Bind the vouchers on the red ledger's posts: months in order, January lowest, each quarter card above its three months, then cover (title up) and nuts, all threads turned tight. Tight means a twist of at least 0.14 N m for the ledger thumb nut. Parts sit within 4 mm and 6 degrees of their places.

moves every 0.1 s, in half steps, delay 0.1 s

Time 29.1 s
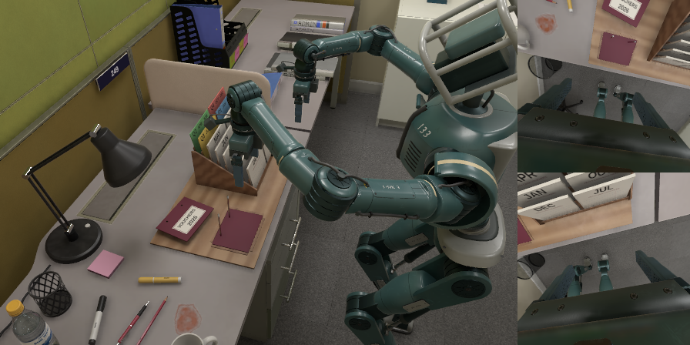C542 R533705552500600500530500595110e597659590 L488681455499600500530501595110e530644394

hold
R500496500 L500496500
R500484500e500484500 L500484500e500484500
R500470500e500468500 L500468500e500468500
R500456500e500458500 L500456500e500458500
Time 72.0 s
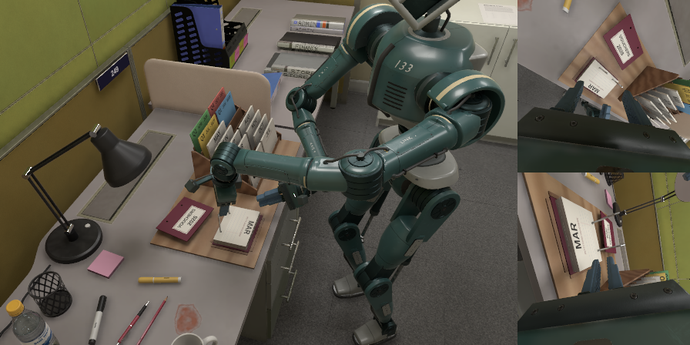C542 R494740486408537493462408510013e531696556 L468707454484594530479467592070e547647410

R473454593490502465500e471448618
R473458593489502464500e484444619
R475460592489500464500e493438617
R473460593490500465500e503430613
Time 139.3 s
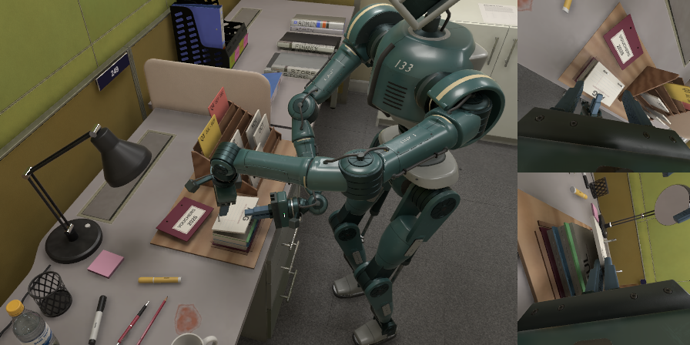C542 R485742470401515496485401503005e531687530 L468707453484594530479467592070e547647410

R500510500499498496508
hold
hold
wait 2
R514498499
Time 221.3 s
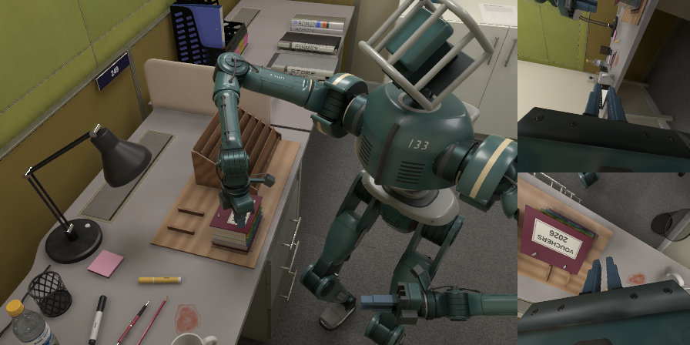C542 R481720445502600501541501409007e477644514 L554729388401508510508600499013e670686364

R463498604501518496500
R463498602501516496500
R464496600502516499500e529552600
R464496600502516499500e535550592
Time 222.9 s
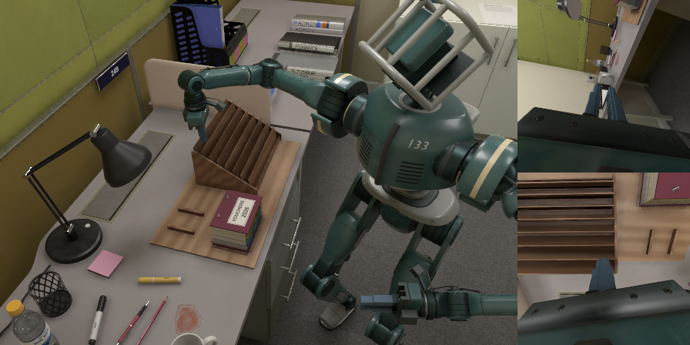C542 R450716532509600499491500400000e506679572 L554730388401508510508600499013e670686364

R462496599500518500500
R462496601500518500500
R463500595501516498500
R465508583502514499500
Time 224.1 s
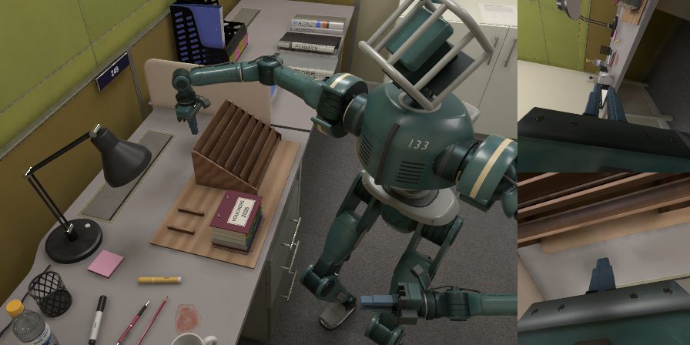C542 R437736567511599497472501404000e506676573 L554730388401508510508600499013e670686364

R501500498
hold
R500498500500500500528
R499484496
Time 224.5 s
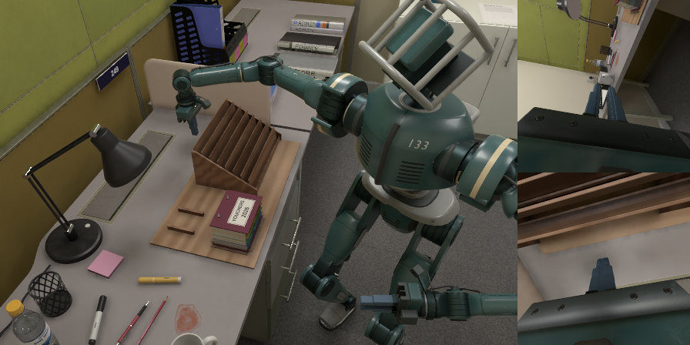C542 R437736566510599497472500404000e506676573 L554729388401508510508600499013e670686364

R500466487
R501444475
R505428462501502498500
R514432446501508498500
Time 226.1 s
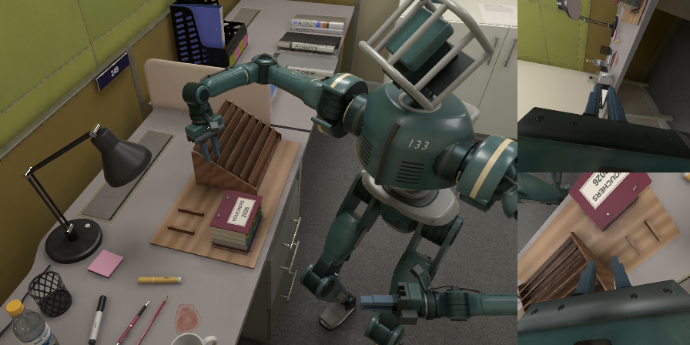C542 R460715503515598485427501432028e500672569 L554730388401508510508600499013e670686364

R507510392493532496500
R499514391493534496500
R491518391493534496500
R487520390492534498500e455472434
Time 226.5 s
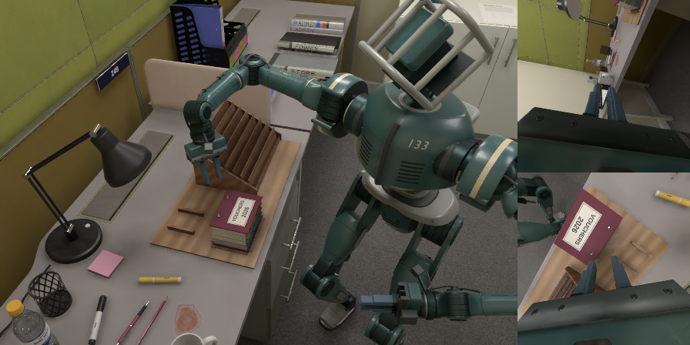C542 R462718479513597478412501452028e491667559 L554729388401508510508600499013e670686364

R484520391492534498500e458472431
R478520393492536500500e461476428
R470524397492534500500e465482423
R463528399492534500500e468490419
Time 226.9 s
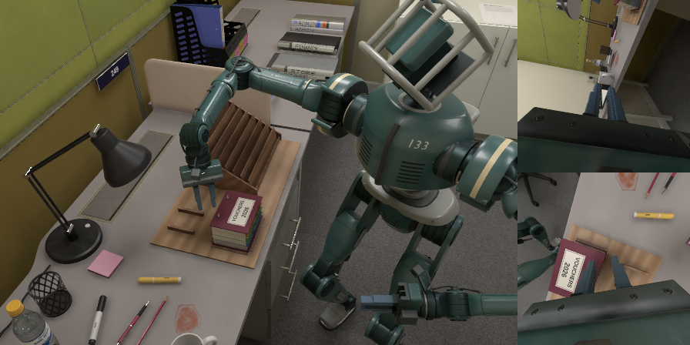C542 R458722457508595471403501475028e481662544 L554729388401508510508600499013e670686364

R456530401492534500500e471498414
R449532405492534500500e475502409
R442534408491534502500
R439538411493534502500
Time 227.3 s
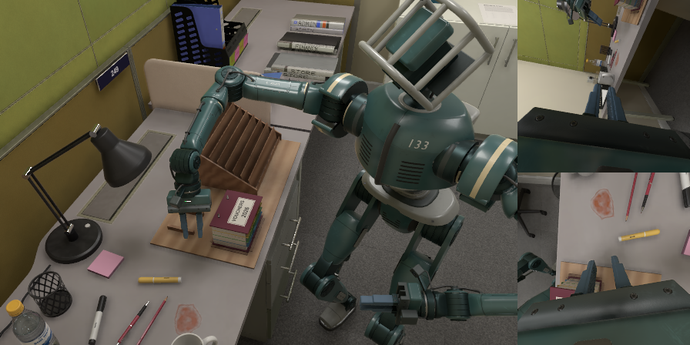C542 R449729436501594465400501500028e475661526 L554729388401508510508600499013e670686364

R436538412493532502500
R436538414493532504500
R437538419493532504500e506526402
R446544430493528502500e511532407 Le502500501
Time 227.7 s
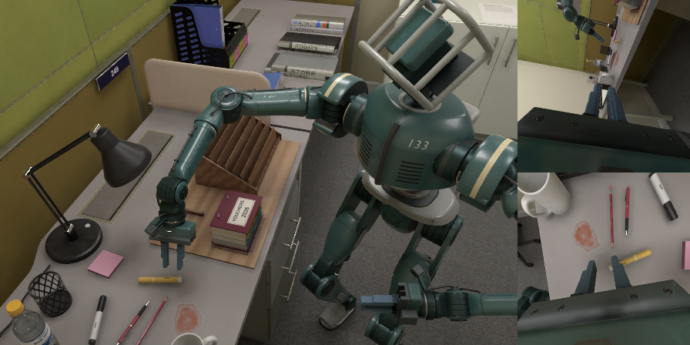C542 R436737417491592461403501523028e473665506 L554730388401508510508600499013e670685364

R457550448495522503500
R473548471497512503500
R484538489
R492520498499502502500
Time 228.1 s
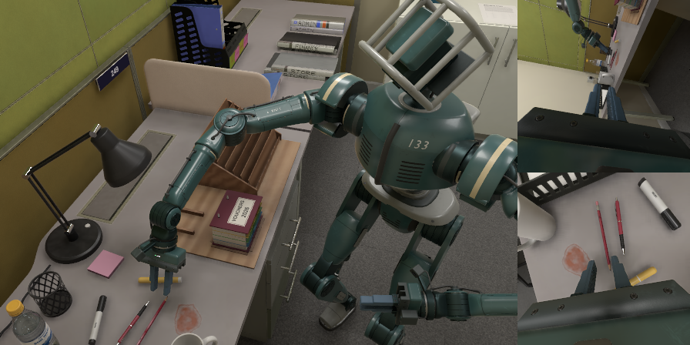C542 R429747407486591460406501535028e476673489 L554730388401508510508600499013e671686364

hold
hold
hold
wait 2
R500512500500500500489
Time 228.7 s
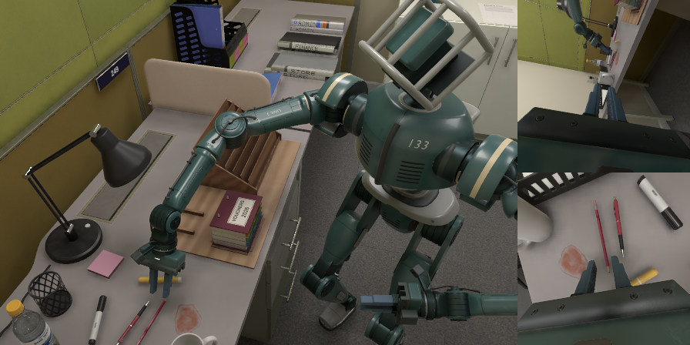C542 R429749407485590460407500536028e476675488 L554730388401508510508600499013e671686364

R498528499
R498546499
R496554499
R498548499
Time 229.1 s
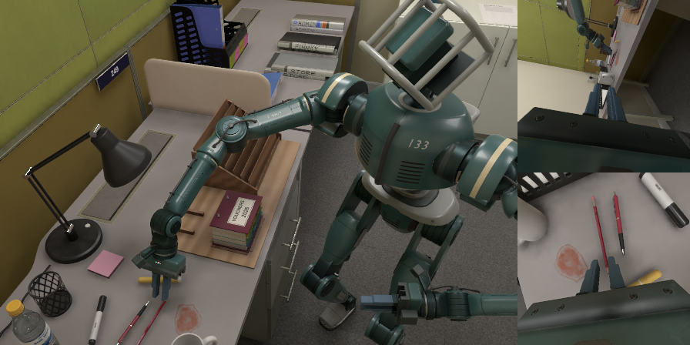C542 R428754407485590460407500536017e477679487 L554730388401508510508600499013e671686364

R500532500499500502500
R500518500
R500510500
R498504499
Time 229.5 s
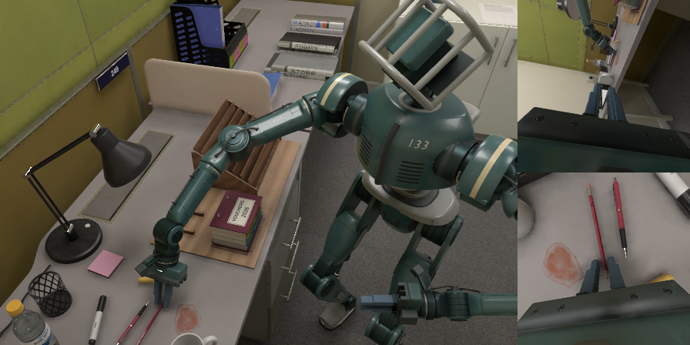C542 R428762407484590460407500536017e479684484 L554729388401508510508600499013e671686364

R500502500
hold
hold
R500504500502500501496
hold
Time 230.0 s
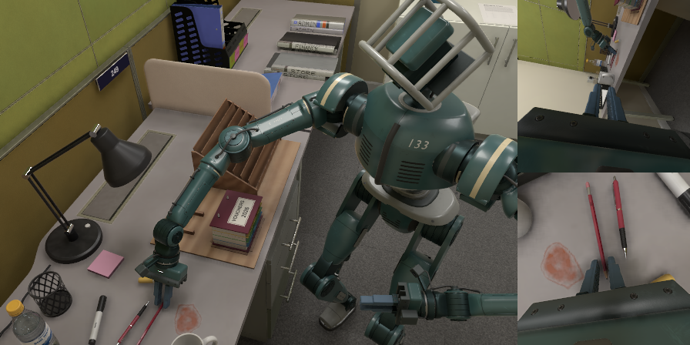C542 R428762407484590460407500536017e479684484 L554730388401508510508600499013e670686364

R500504500500500500496
R498504501500500500496
hold
R497504503500500500497
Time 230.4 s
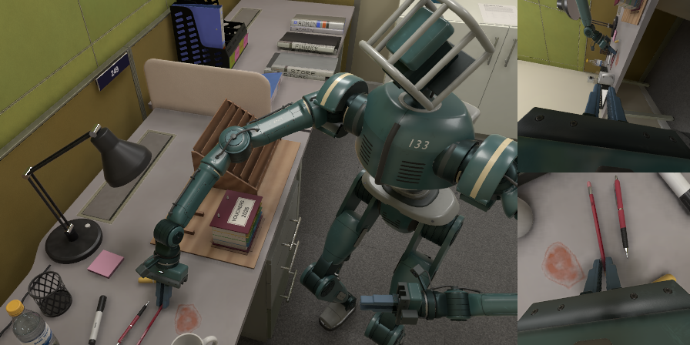C542 R429762406484590460407500536009e479684484 L554729388401508510508600499013e671686364

hold
R498504501
hold
hold
R500490500
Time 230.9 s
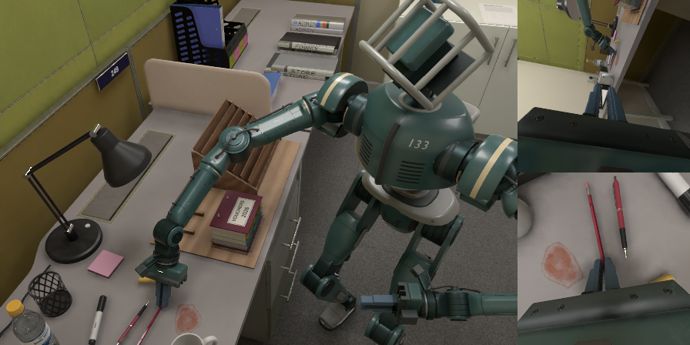C542 R428762407484590460407500536006e479684484 L554729388401508510508600499013e670686364

R501476502
R506456514500498500500e482456532
R516444532500494500500
R527444558500492500500
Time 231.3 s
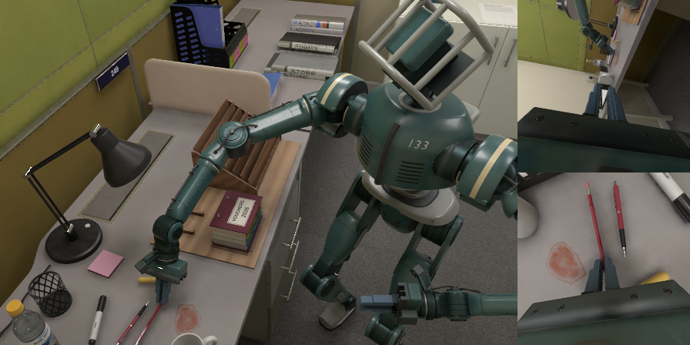C542 R429757408485590460406500535006e477680487 L554730388401508510508600499013e671686364

R535450577500490500500
R541452585500488500500
R543452588501486498500e500460611
R543452588501486498500e509468609
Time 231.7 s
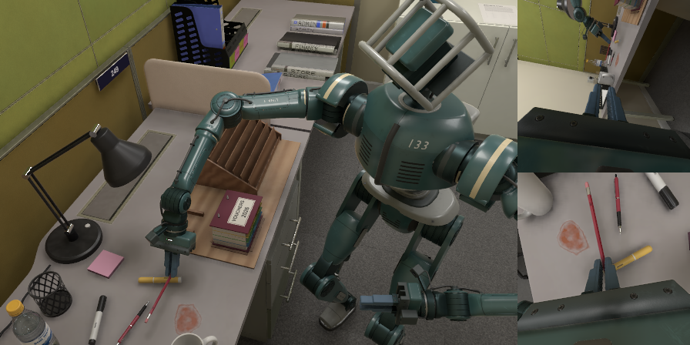C542 R436746423487590459404499529006e473669509 L554729388401508510508600499013e671686364

R541454587501486498500e517478605
R541454587500486500500e524488603
R541452587500486500500e532494603
R542454590502486499500
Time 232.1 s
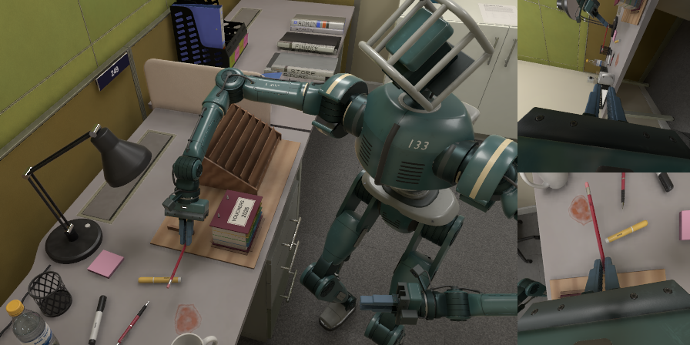C542 R445736442492590458402500519006e476663532 L554729388401508510508600499013e671686364

R540454589502486499500
R540452589500486500500
R540452589500486500500
R540452589501486498500
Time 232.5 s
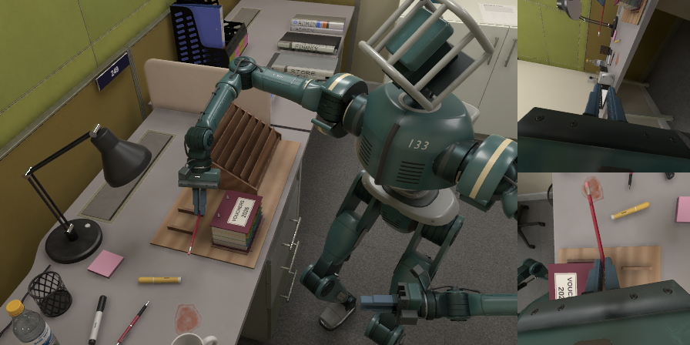C542 R454726461496590457400500509006e486666553 L554730388401508510508600499013e671686364

R538456582501488498500
R529466565502490501500
R518478545502494501500
R508488523
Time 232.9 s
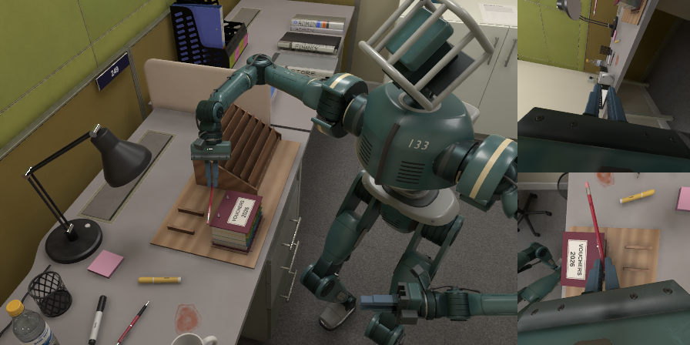C542 R462716477499590457400500501006e498671567 L554729388401508510508600499013e671686364

R502496507501498498500
hold
hold
B499500500
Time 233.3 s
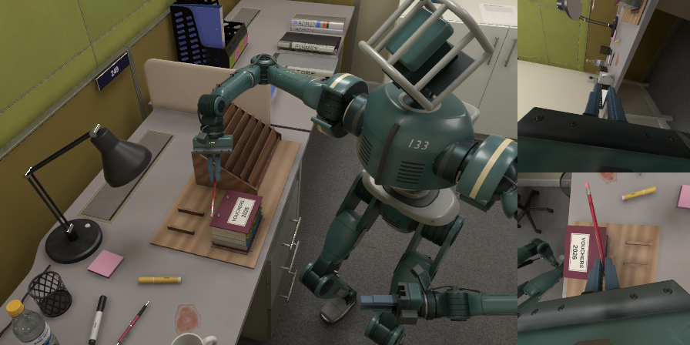C542 R463715480501590457400500499006e500672569 L554730388401508510508600499013e671686364

B493496499
B482489497
B469482495
B458476494
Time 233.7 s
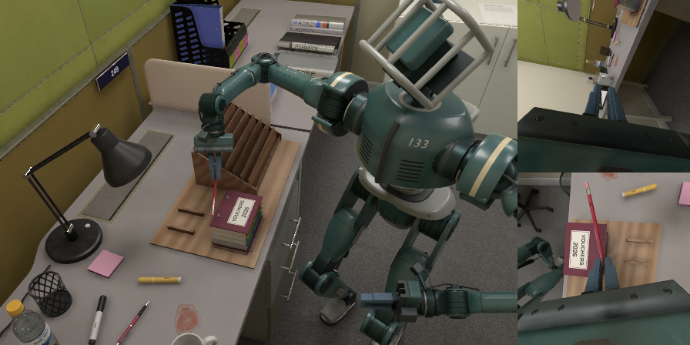C542 R464715484501591458400500499006e501672573 L555730391401508510508600499013e671686368

B451472493
B449471493
B450472493
B455474494
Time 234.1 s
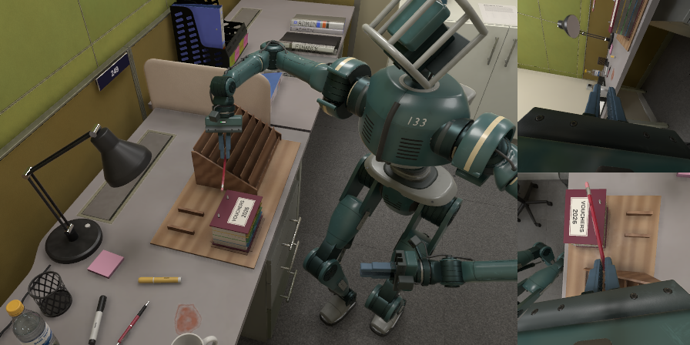C542 R470715509500590457400500502006e509672597 L559729415401508512508600498013e675686388

B463479495
B475485496
B488493498
hold
